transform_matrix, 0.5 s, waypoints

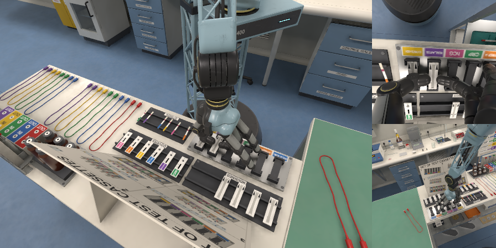R 495 -323 21, 5 4 -100, 79 60 6, 11, tips 0 -19 158, 30 115 164, 0 15 160, -30 116 164. Camera 818 -538 565, -62 22 -75, 40 92 -5
matrix: -0.606 0.794 0.053 0.495 0.796 0.605 0.035 -0.323 -0.004 0.064 -0.998 0.021; gripper: 0.011; thumb: 0.000 -0.019 0.158; index: 0.030 0.115 0.164; middle: 0.000 0.015 0.160; ring: -0.030 0.116 0.164

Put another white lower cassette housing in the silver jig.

gripper: 0.020; thumb: 0.000 -0.023 0.158; index: 0.030 0.121 0.160; middle: 0.000 0.020 0.160; ring: -0.030 0.121 0.160
